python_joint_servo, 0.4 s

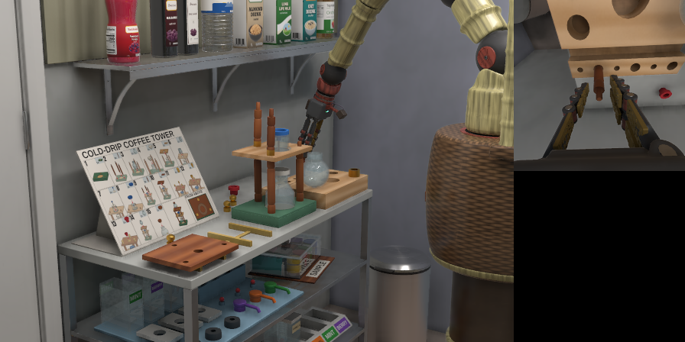R joints 29 41 27 75 24 19 -43, 700 -325 127, 34 -4 -94, 12 99 1, 40. Torso joints 278. Base. Camera -282 1963 657, 44 -87 -24, -89 -45 0
arm.servo_j([0.504, 0.721, 0.469, 1.313, 0.417, 0.337, -0.757])
arm.gripper.move(0.040)
torso.move(0.278)
base.move(0.000, 0.000, 0.000)

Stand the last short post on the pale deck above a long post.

arm.servo_j([0.497, 0.814, 0.468, 1.235, 0.428, 0.323, -0.763])
